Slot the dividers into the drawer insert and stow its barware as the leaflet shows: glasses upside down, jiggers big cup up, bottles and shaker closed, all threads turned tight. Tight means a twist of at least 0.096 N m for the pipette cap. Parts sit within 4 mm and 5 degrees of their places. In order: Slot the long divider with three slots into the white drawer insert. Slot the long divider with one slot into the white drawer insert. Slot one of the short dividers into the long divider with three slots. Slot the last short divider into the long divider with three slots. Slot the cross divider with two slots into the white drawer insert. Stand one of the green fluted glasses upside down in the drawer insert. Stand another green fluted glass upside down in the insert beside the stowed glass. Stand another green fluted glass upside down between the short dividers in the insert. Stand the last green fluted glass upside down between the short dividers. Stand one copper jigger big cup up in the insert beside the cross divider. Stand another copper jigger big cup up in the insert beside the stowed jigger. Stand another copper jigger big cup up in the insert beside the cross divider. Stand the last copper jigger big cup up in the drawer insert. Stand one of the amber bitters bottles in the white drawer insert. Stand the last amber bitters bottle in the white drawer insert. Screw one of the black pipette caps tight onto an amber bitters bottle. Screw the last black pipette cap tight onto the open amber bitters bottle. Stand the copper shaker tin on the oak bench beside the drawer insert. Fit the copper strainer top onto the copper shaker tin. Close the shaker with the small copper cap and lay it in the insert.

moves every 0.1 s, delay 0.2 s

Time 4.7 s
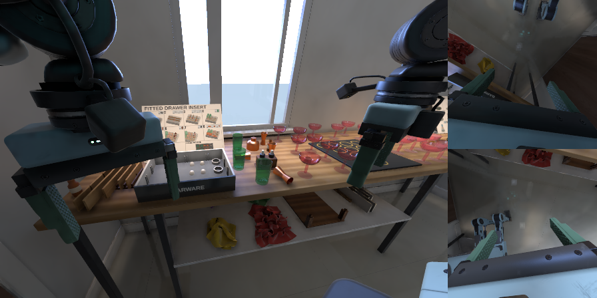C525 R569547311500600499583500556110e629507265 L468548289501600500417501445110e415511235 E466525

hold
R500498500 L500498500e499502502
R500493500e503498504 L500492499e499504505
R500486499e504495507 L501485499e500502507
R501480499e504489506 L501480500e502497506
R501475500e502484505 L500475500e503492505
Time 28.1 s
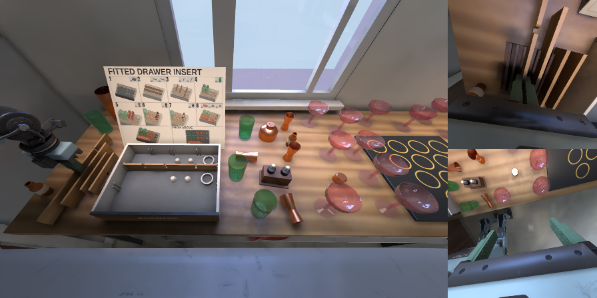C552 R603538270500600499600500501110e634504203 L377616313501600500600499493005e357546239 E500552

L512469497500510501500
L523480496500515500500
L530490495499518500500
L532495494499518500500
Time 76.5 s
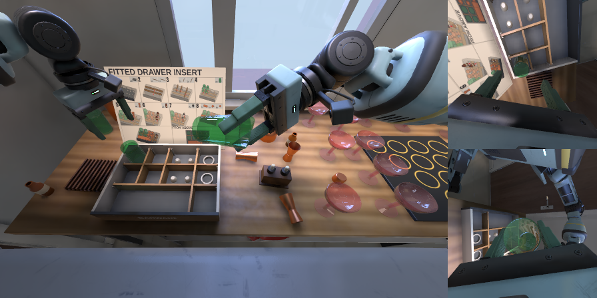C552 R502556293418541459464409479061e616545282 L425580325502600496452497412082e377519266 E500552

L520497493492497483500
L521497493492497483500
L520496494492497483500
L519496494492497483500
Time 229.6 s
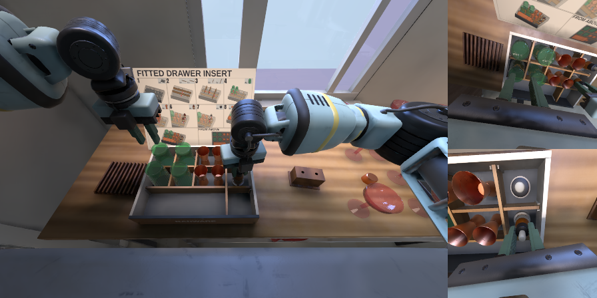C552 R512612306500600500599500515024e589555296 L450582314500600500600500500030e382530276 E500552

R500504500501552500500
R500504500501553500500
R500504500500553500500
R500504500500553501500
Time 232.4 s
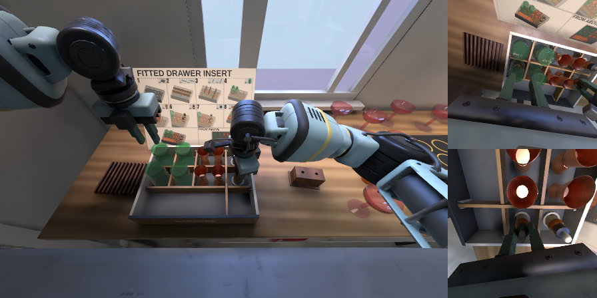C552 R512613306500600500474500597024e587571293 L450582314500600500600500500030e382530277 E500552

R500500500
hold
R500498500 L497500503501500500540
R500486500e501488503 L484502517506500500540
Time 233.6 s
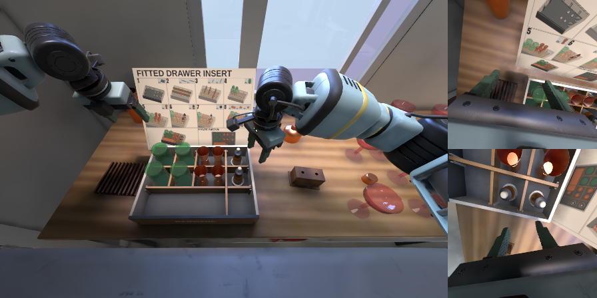C552 R529602322500600500449500586053e599559291 L423584343501594533600499499092e371536266 E500552

R538500533500484500500 L466503540514500500500
R538500534501483500500 L468503542514500500500
R537500534501483499500 L472504543515501500500
R538500534500483499500 L478506546515501500500e506507509
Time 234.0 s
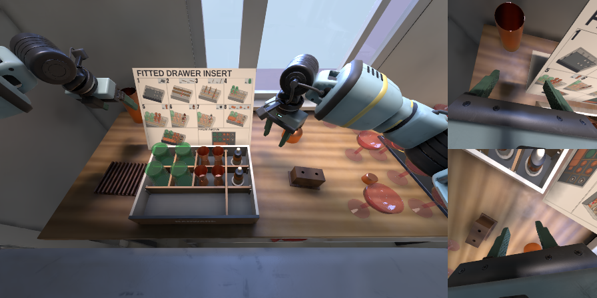C552 R544602335500600500432500573053e604558289 L409585358501587550600500498092e369539264 E500552

R538501533500483500500 L484509547514500500500
R538501534501483500500 L491510542511500500500
R537502533501484500500 L496512533508500499500
R529504526500486500500 L499508521505500499500
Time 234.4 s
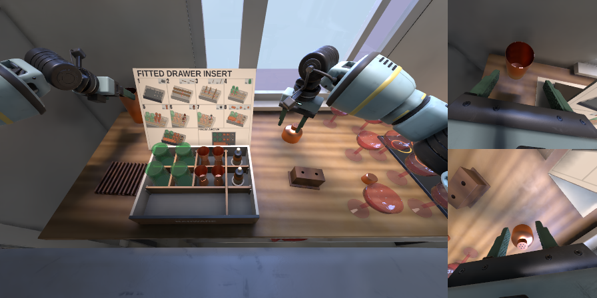C552 R563602352500600500414500551053e606555288 L400590380502574567600500497092e373544270 E500552

R521508519500490499500 L500504510
R512508511501494499500 L500501504501500500500
R506504505501497500500
R502501502
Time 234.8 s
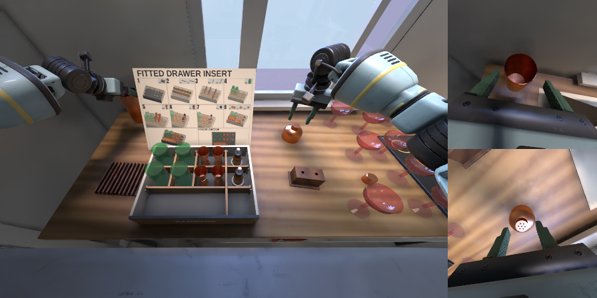C552 R573605361500600500407500536053e603554290 L399592386502571570600500497092e376546273 E500552

R500500501
hold
hold
hold
R500510501500500499500 L497502500499500501500
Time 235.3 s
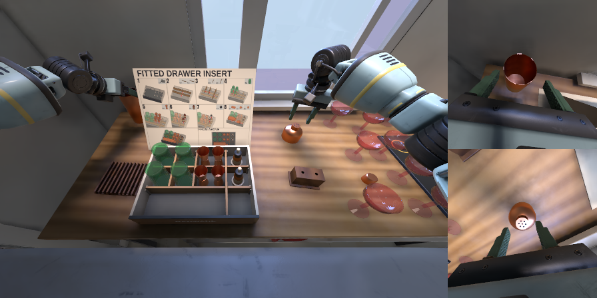C552 R573605362500600500407500536053e602555290 L399592386502571571600500497092e376546273 E500552

R500519501 L495506501
R500520501 L497513508
R500515501 L499518516
R500512500 L500518517
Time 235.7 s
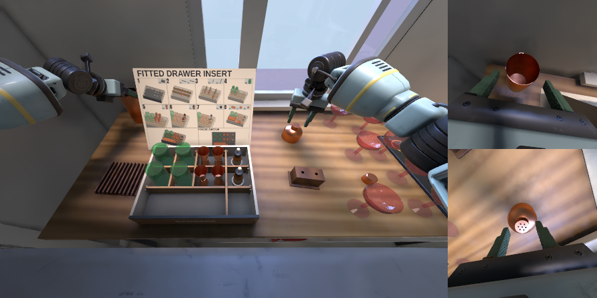C552 R573611362501600500407501536053e602557290 L398595387502571570600501497092e378548274 E500552

R500509500 L500514514
R500506500 L500510510
R499504500 L501507507
L501506505
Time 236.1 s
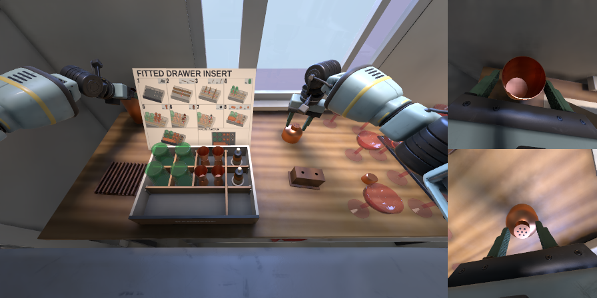C552 R573615362501600500407501536053e601559290 L398601393502572570600501497092e382551279 E500552

L500504503
L499501502
hold
hold
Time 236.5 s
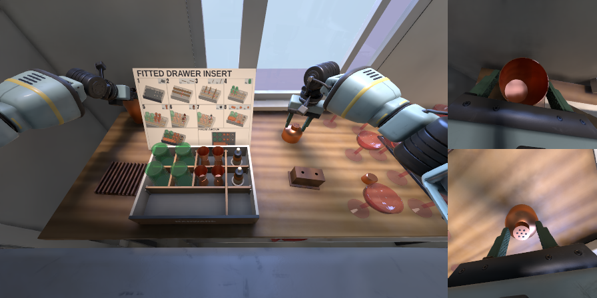C552 R573616362501600500407501536053e601559290 L398603395502571570600500497092e385552281 E500552

R501500500499500500460 L500500500500500500460
R501500500499500500460 L500500500500500500460
R500500500500500500460 L500500500500500500460
R500500500500500500463 L500500500500500500460
L500500500500500500490
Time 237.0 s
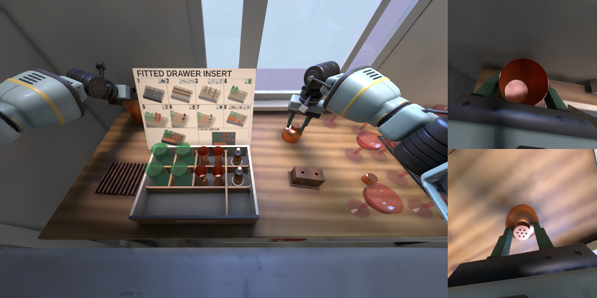C552 R573616362501600499407501536037e601559290 L398603395502571570600500497075e385553281 E500552

L500500500500500500490
L500500500500500500490
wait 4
L501485497500501500500
L502470491500502500500e488483491
L506464476500504500500
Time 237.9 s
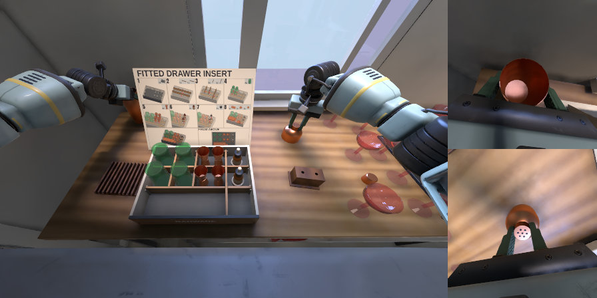C552 R573616362500600499407501536030e601559290 L398603395502571570600500497075e385553281 E500552

R500500499 L510469461500506500500
L511471454500507500500
L512473452500507499500
L513473453500508499500
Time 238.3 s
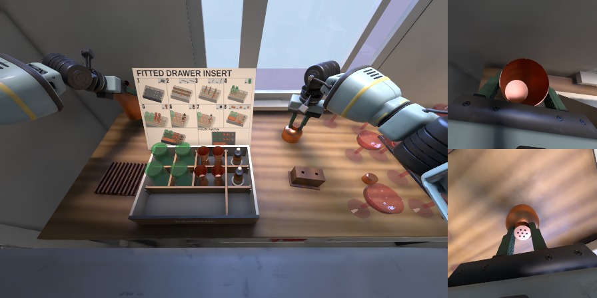C552 R573615362500600499407501536030e601559290 L400589385505571570600501491075e376545272 E500552

L513473453499508500500e479490466
L512473453499508500500
L513473453500508500500
L518476454500508499500
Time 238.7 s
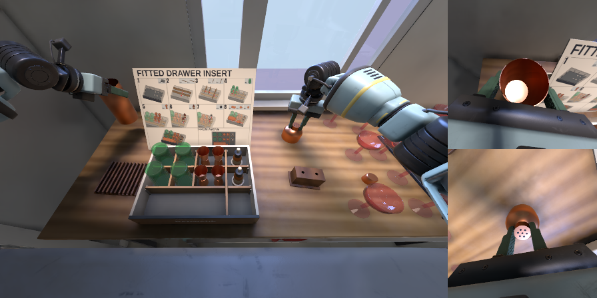C552 R573615362501600499407501536030e601559290 L406577364513571569598501480075e365541257 E500552

L524478456500508499500
L533483461500508500500
L543489466500509500500
L549496473499509500500e504493507
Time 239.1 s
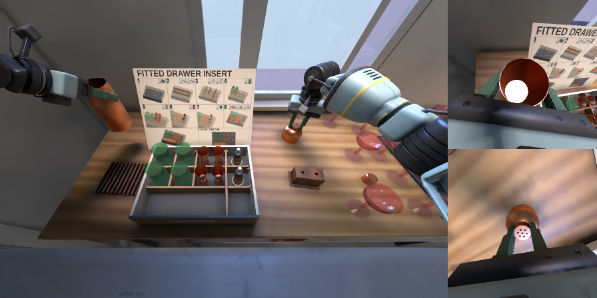C552 R573616362501600499407501536030e601559290 L413567344522571567595500469075e359540244 E500552

L553500478499508499500
L554502481500508499500
L554504482500508500500
L553504483500507500500e517490530
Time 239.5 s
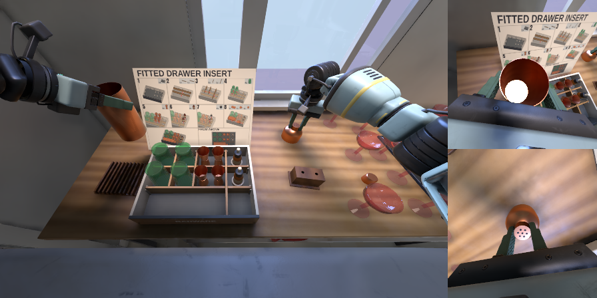C552 R573616362501600499407501536030e601559290 L434564332530571564591500457075e360538247 E500552

L554503482500507500500
L554502482500508500500
L553503482500508499500
L553504482500508499500e530492534
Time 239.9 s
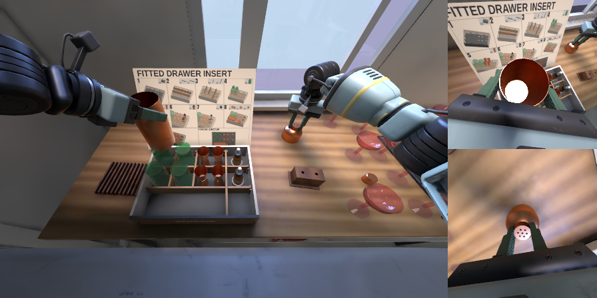C552 R573616362501600499407501536030e601559290 L458566324536571560585501448075e367534260 E500552

L552503482500507500500e536488534
L553503482500507500500
L553503482500508500500
L552503482500508500500
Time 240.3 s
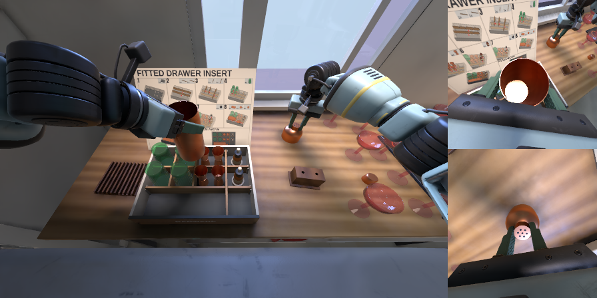C552 R573615362501600499407501536030e601559290 L481567316543571555579500438075e381530275 E500552

L552502482500507500500
L552503482500507499500
L553503482500508499500
L553503481500508500500e552496515
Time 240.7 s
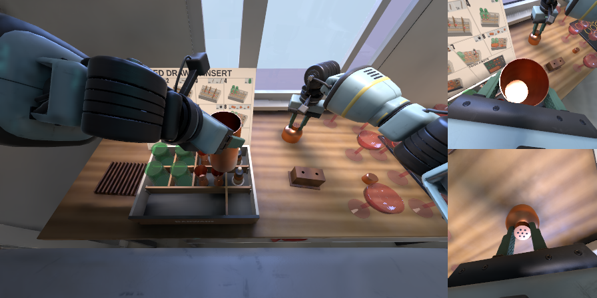C552 R573615362501600499407501536030e601559290 L505568308549571550571500430075e401528289 E500552

L552503481500507500500e552495511
L550508482500508499500
L548517483500509499500
L535531488500509500500
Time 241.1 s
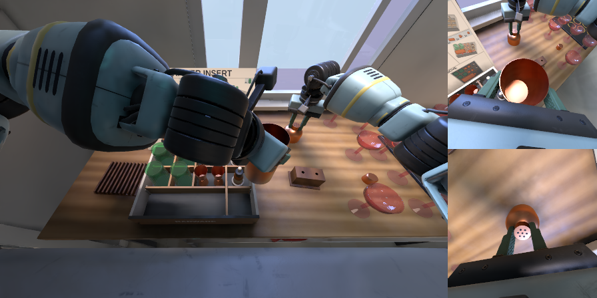C552 R573616362501600499407501536030e601559290 L529570300555571544563500422075e424527296 E500552

L521543492500509500500
L509545496500507499500
L502540498500505500500
L499526499500503500500
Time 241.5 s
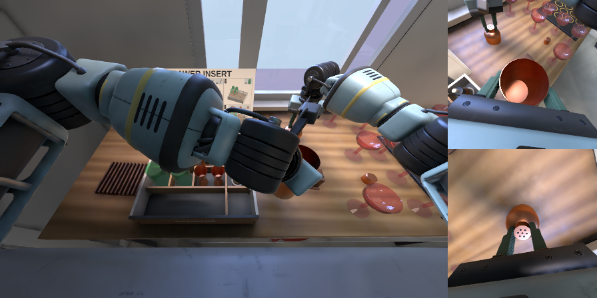C552 R573616362500600499407501536030e601559290 L545583295560571536552500414075e438535299 E500552

L499513500
L499505500
hold
hold
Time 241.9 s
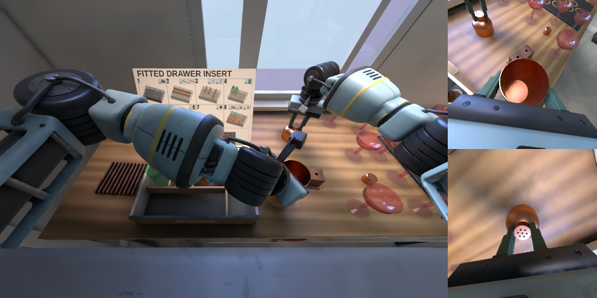C552 R573616362501600499407501536030e601559290 L546596294563571533547500412075e439544299 E500552

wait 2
L499506501
L499513502
L499514501500500499500
L499510500
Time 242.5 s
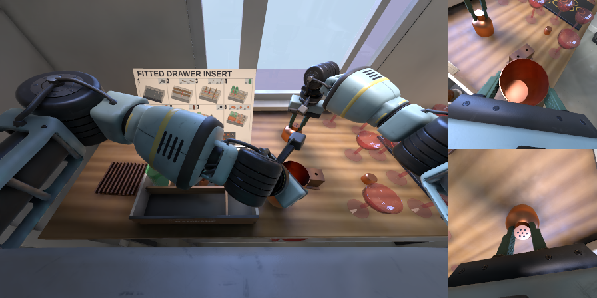C552 R573616362501600499407501536030e601559290 L545597294562571533547500412075e438545300 E500552

L500507500
L500505500
hold
hold
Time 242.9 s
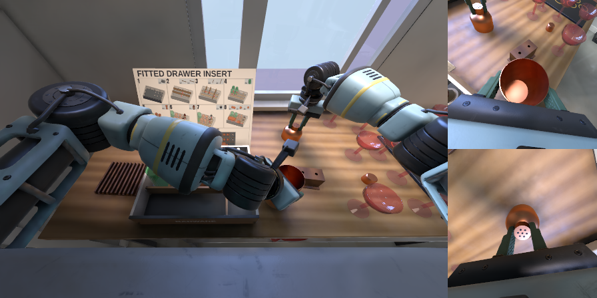C552 R573616362501600499407501536030e601559290 L545602295563570533547499412075e438549299 E500552

hold
L500500500500500500515
hold
hold
hold
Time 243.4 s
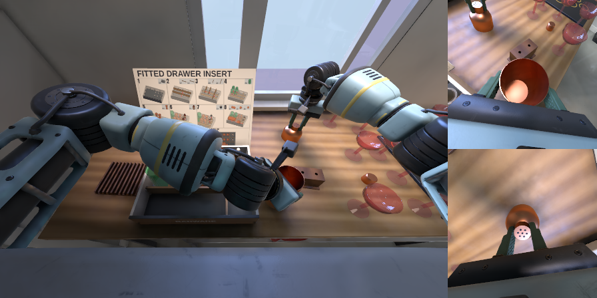C552 R573616362501600499407501536030e601559290 L545603295563570533547499412083e438549299 E500552

R499492497 L495495497
R496479492 L486485493
R491469483 L476478493500499500500
R486467472 L468478497500498500500
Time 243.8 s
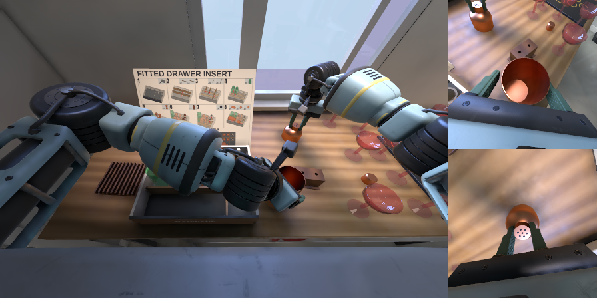C552 R573615361501600499407501536030e601559290 L544602294563570533547499412090e437549299 E500552

R483468465 L462479505500496500500
R483470463 L457481512500494500500
R483470463 L454483515500494500500
R482469464 L453484516500494500500
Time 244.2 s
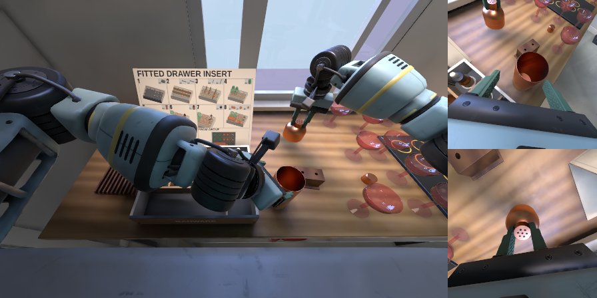C552 R568601351501600500407501536030e609555286 L531592293562570536550499414090e424542298 E500552

R482469464e511481493 L453485517500493501500
R482469464e510474493 L454486519500493501500
R482469463e508471493 L454487521500493500500
R482469463500500501500e505473494 L454489524500493500500
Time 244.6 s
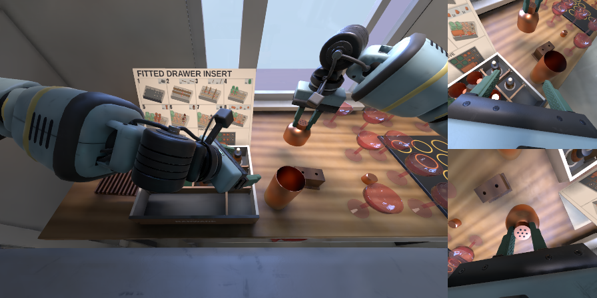C552 R560585332501600500407501536030e616546282 L508584301557570542560500420090e398534288 E500552

R482471463e503472494 L455494527500494500500
R482472462e501475496 L456496530500494500500
R482478459e499483497 L457499531500493500500
R481484457e498488499 L459499532500493500500e486500486
